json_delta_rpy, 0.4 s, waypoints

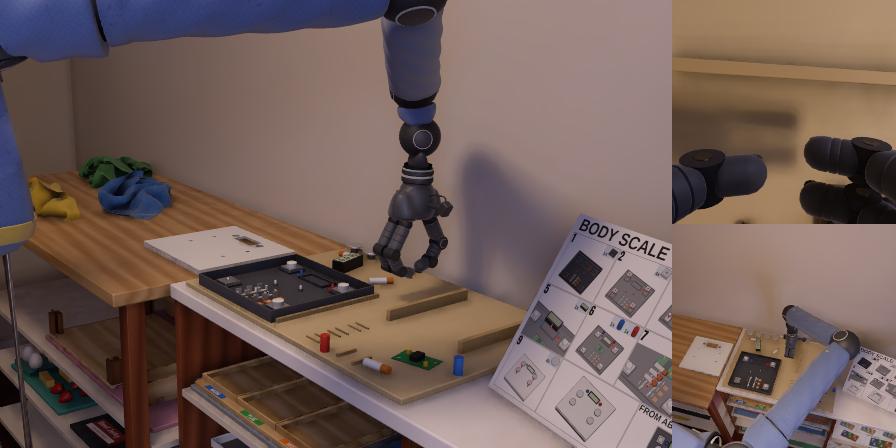R 853 -223 67, -2 1 -100, -100 -1 2, 21, tips 0 -22 158, 15 21 160, -15 21 160. Base. Camera -240 -1405 588, 59 77 -26, 80 -61 2

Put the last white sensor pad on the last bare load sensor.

{"arm": {"position": {"x": 47.1, "y": -137.9, "z": -0.6}, "rotation": {"roll": -0.5, "pitch": -0.1, "yaw": 20.7}, "grip": 0.14, "thumb": {"thumb_x": 0.0, "thumb_y": 0.4, "thumb_z": 0.1}, "index": {"index_x": 0.0, "index_y": 0.1, "index_z": -0.1}, "middle": {"middle_x": 0.0, "middle_y": 0.1, "middle_z": -0.1}}}
